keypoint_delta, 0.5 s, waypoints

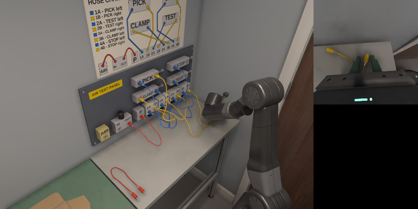R 388 783 1007, 43 79 45, 72 0 -69, 30. Base. Camera 804, 0 57 82, 100 0 0

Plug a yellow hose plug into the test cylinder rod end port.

R500506500522500479479500520 B500500500
